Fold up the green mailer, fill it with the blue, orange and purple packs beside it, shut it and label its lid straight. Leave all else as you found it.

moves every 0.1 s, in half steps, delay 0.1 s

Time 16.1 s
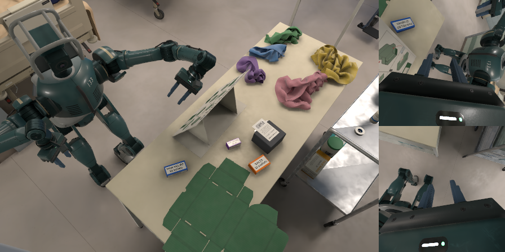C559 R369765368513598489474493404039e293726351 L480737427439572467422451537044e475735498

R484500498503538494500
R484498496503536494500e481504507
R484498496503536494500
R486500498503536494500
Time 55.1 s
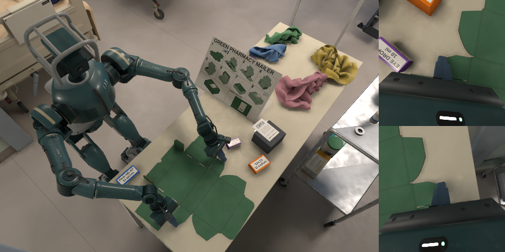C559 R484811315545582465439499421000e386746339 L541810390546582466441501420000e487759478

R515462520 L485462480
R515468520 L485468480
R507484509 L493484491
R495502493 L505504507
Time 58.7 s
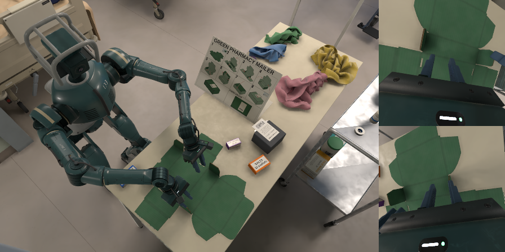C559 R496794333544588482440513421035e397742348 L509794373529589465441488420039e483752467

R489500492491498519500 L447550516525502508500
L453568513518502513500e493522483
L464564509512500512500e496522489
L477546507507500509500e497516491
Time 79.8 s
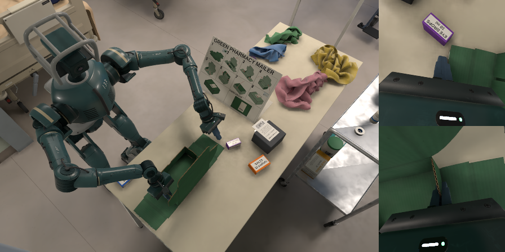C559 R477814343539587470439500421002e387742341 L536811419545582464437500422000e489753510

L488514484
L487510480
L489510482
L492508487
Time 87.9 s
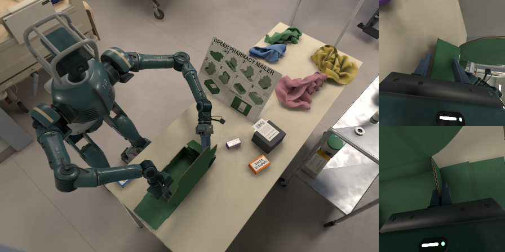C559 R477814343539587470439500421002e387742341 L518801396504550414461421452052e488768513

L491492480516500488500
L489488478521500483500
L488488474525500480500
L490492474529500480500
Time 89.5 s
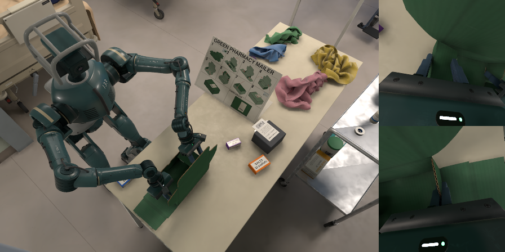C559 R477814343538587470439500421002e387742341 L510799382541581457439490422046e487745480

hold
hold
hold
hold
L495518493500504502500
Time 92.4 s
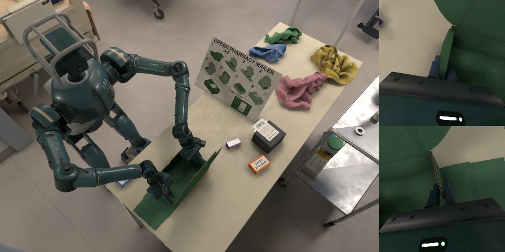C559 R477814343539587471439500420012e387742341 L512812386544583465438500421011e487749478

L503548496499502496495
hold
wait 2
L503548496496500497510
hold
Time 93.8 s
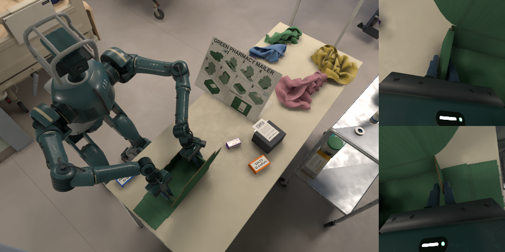C559 R476806344540586470439501421012e385738340 L512812386542583464437499423019e487750478

R475438478500500500488e463464490
R459472451500502500500 L502534498
R446502431 L502532498
R439512420500502500500
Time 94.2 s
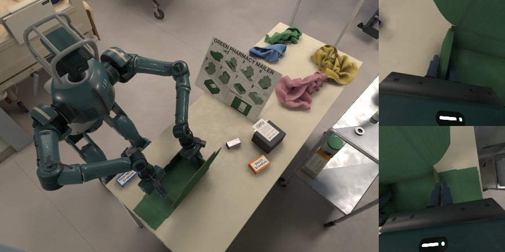C559 R468792338541586469438500421000e372732336 L512812386543583464437499423019e487749478

R443520423 L502530498
R447534425
R454552432e450526482
R459564437e462528486
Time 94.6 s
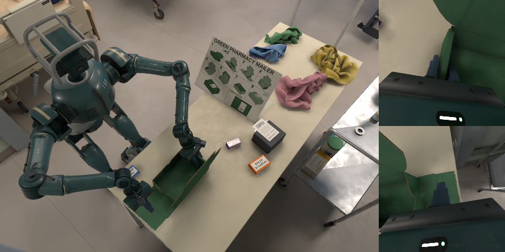C559 R457796324541586468438501422000e362736332 L512812386543583464437499423019e487749478

R467564449e471526490
R479550462
R489530478
R495514491
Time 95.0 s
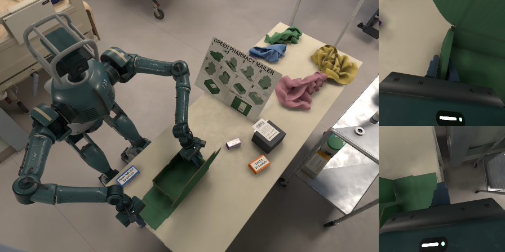C559 R449808312541586468438501422000e355741329 L512812386543583464437499423019e487749478

hold
hold
hold
hold
R504504499
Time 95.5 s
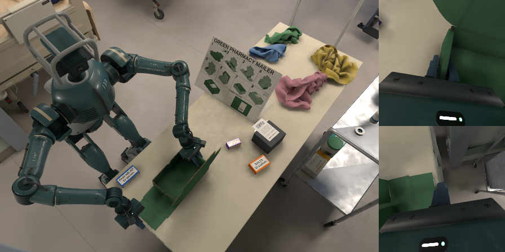C559 R448809312541586468438500422000e354742329 L512812386543583464437499423019e487749478

hold
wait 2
R504520501500502500500
R504536503
R507538507
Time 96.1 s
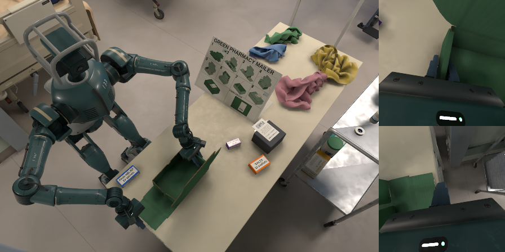C559 R449810312541586468437500422000e355742329 L512812386543583464437499423019e487749478

R511526510
R514514514
R516510517
R514510514
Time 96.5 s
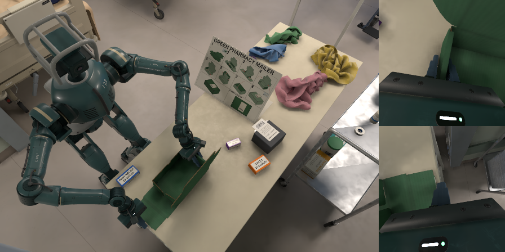C559 R450814314540585467437500423000e357744329 L512812386543583464437499423019e487749478

R512506512
R512494512502498500500
R514478514
R519462521
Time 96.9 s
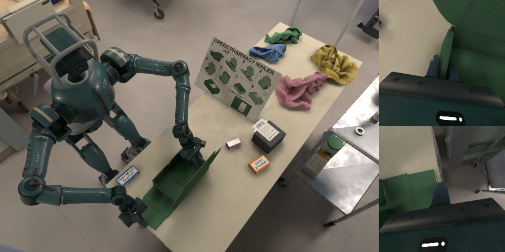C559 R450814314539586466436498423000e358743329 L512812386543583464437499423019e487749479

R515456519
R514468514e507480505
R516474515e511482506
R511480508e505486505
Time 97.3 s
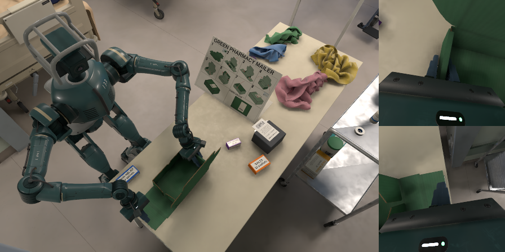C559 R454806318540585467437500422000e360740330 L512812386543583464437499423019e487749478

R501492496
R486510476
R473528462
R475544464
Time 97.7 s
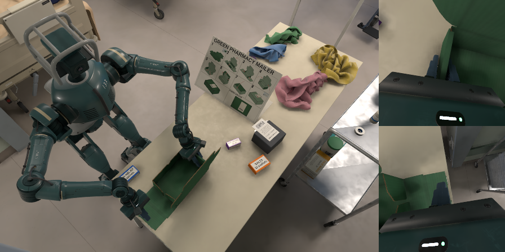C559 R452804317540586467437500422000e357740330 L512812386543583464437499423019e487749478

R484552475
R494546489
R502532498
R514514512502500498500
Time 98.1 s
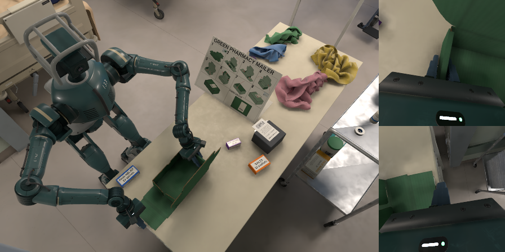C559 R449813313540586468437500422000e356743329 L512812386543583464437499423019e487749478

R523500524507500495500
R528486531516500488500
R529476533525498480500e488498498
R536472542532496475500
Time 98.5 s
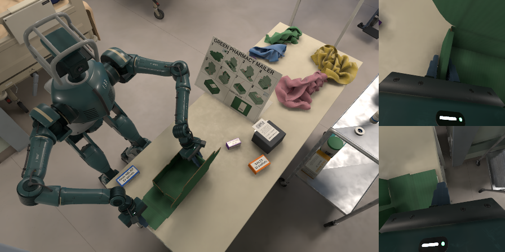C559 R451813315543586471436506424000e356744329 L512812386543583464437500422019e487749479

R521478521530500476512
R516486515530500474500
R514486512530500474500
R513490510530500476500
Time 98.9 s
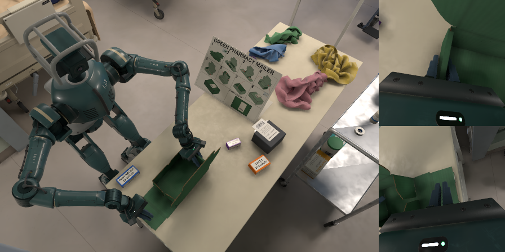C559 R457808322559580490441534427010e352746328 L512812385543583464437500423019e487749478

R511492510530498476526
R511492510530498476500
R514494512530500476540
R519496519530500478532
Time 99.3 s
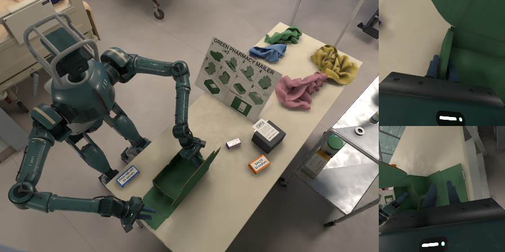C559 R459805325572569507450560437030e346752327 L512812385543583464437500423019e487749478

R522496526528500478531
R528496529519500485500
R530500531511500492495
R525500524
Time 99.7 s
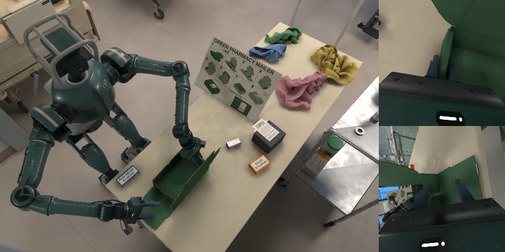C559 R463803330582555519460577450066e345759328 L512812385543583465437500423019e487749478

R516500515
R511500508
R511500508
R511498510498500502500
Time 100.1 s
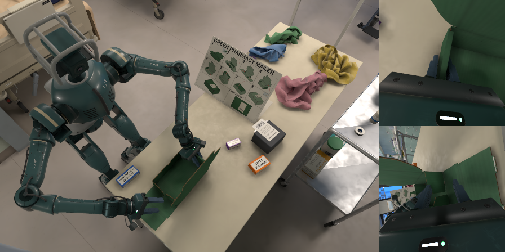C559 R467803334583553520461579452052e348759328 L512812385543583464437500423019e487749478

R513494510495500505496
R517490511488500510500e528454502 Le500512498
R520488515481500517500e538438506
R522488517475500520500
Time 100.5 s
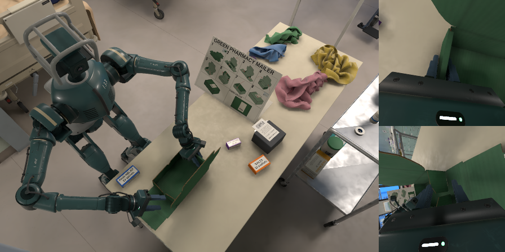C559 R470801337580558516457573447048e354750328 L512812385543583465437500422019e487749478

R520492515472500522500
R520494515470500524500
R520498515470500526500
R522500515470502526500
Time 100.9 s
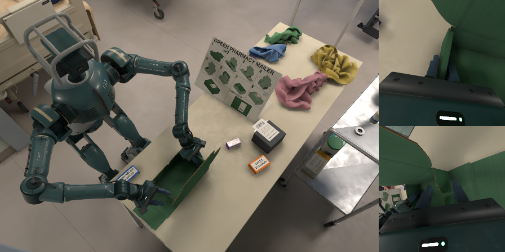C559 R473799340570571505448556435048e362741331 L512812385543583465437500422019e487749478

R522504515472502524500
R522506515472500522500
R520510513472500522500
R518510515479500517500
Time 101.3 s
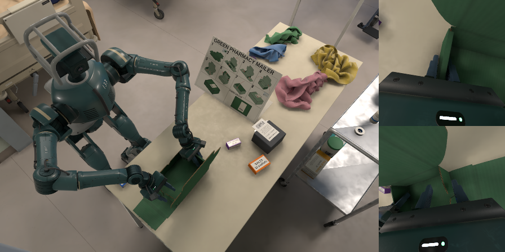C559 R477799344557581487440530426048e376733337 L512812386543583465437500422019e487749478

R514512514486500512497
R509516507488500510497
R506518503491500509500
R504514503495500505500
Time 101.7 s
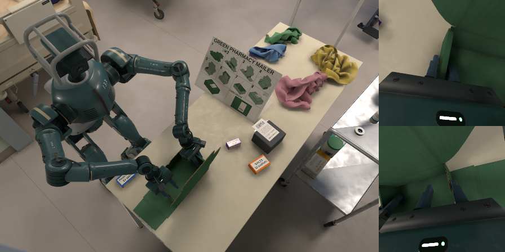C559 R480801346548585476438514423045e385731343 L512812386543583465437500422019e487749478

hold
hold
R502504498
hold
hold
R502504498
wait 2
R502492498500500500460e499488504 L502530500499498496481
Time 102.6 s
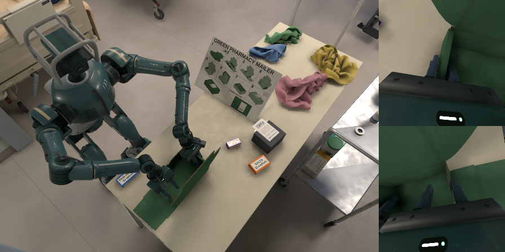C559 R480802347546585474437511423045e386731344 L512812385543583465437500422019e487749478

R501480496500500500460 L502528500
R494466489502500498460
R481464477507500497467 L502526500
R460478456511500492500 L502524500
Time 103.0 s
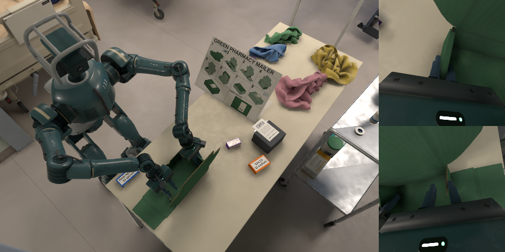C559 R479798346547585475437511423024e384728343 L512812386543583465437500422009e487749478

R445496437516500488500
R436506428518500487500 L502522498
R434508429520500485500 L502520498
R434508429520500485500e400534469
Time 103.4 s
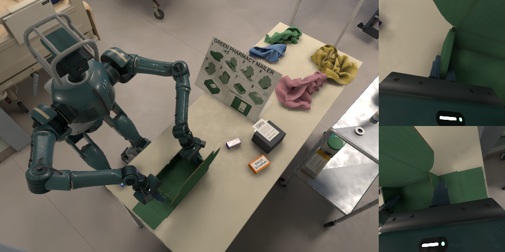C559 R468795334553583484439524425000e367731334 L512812386543583465437500422009e487749478

R436508430519500485500 L502518498
R443514435520500485500
R448526440523500483500 L502516498
R455534447525500480500 L502514498
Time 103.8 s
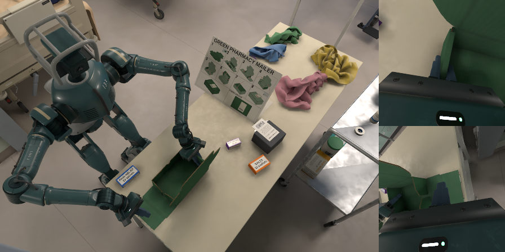C559 R454797320563578496443543430000e346740329 L512812386543583465437500423009e487749478

R459540449526500478500
R463544452525500480500 L502512498
R466546456525500480500 L501510496
R478550472523500479500 L496510489496500497500
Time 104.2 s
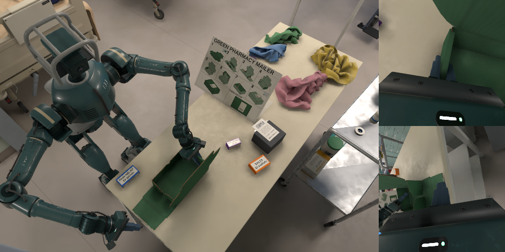C559 R445804309574567509451563440000e335752328 L512812386543583465437500422009e487749478

R490554486521500483500 L489510480
R499546496514500488500 L484510475
R504532503509500491500 L482510475
R504516503 L485514480e493502477
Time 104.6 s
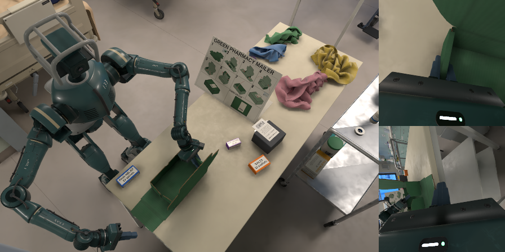C559 R441815305582555519460577451000e334762329 L509812383543583465436500423009e486749475

R502506500 L489516482496498497510
L494524489496498497509
L497530495
L500532500
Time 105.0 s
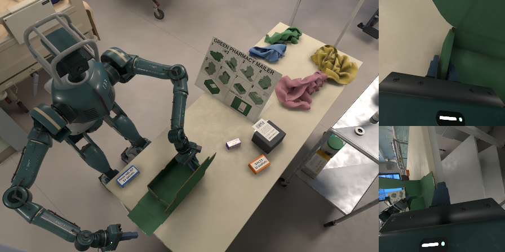C559 R442816306583553519461579452000e334764329 L507811379543583465437500422018e485749472

L500532500
L500532500
hold
hold
hold
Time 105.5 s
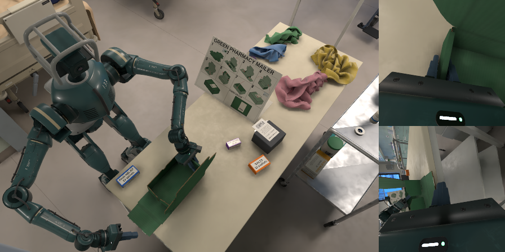C559 R442816306583553519461579452000e334764329 L507812379542583464437499423018e485749472

hold
hold
R502502500
hold
R502502498
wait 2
R505516509
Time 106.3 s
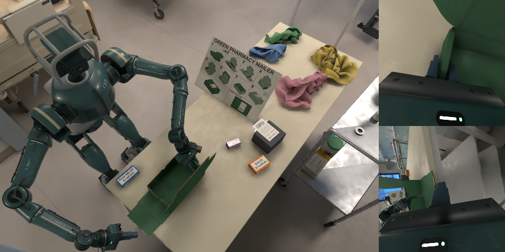C559 R442816306583553519461579452000e334764329 L507812379542583464437499423018e485749472

R509528520
R516522527
R522502526
R520478517
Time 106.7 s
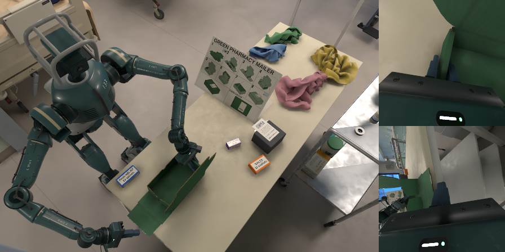C559 R443819310583553520461579452000e335765329 L507812379542583465437499423018e485749472

R513458510
R511446506e496464497
R517444511502500500520e500466498
R528452518
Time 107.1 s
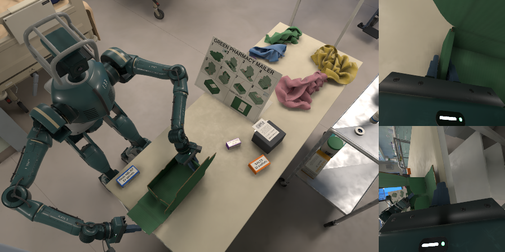C559 R446811313583553519461579452000e335760328 L507812379542583464437499423018e485749472

R536464530500500500540
R542480541500500500540
R545492547500498500540
R548508554500498502540
